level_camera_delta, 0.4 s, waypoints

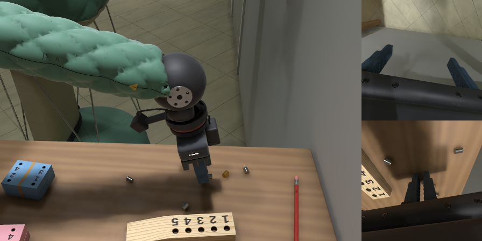R 33 535 489, 20 98 0, -7 2 100, 8. L 100 255 1109, 0 100 0, 15 0 99, 110. Camera 564, -1 64 77, 100 1 0

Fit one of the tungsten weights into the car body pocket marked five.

R498449491475476520492 L500500500500500500500
